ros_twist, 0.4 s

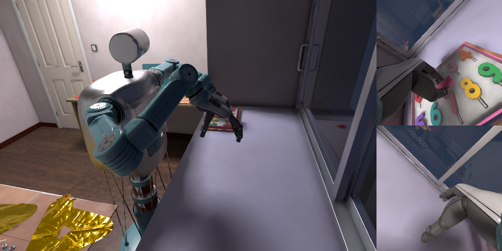R 469 -228 246, 0 0 -100, 100 0 0, 96, tips 15 -12 123, 21 106 124, 4 106 125. L 397 386 42, 2 -1 -100, -100 3 -2, 16, tips 15 -31 124, 20 -62 125, 4 -62 125. Base. Camera 554 -868 622, -25 85 -46, 97 25 -7

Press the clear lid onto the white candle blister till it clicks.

right_twist: {linear: {x: 0.000, y: 0.000, z: 0.000}, angular: {x: 0.00, y: 0.00, z: 0.00}}
right_gripper: {position: 0.096}
right_thumb: {thumb_x: 0.000, thumb_y: 0.000, thumb_z: 0.000}
right_index: {index_x: 0.000, index_y: 0.000, index_z: 0.000}
right_middle: {middle_x: 0.000, middle_y: 0.000, middle_z: 0.000}
left_twist: {linear: {x: 0.000, y: 0.000, z: 0.013}, angular: {x: 0.00, y: 0.00, z: 0.00}}
left_gripper: {position: 0.001}
left_thumb: {thumb_x: 0.000, thumb_y: 0.000, thumb_z: 0.000}
left_index: {index_x: 0.000, index_y: 0.000, index_z: 0.000}
left_middle: {middle_x: 0.000, middle_y: 0.000, middle_z: 0.000}
cmd_vel: {linear: {x: 0.000, y: 0.000}, angular: {z: 0.000}}
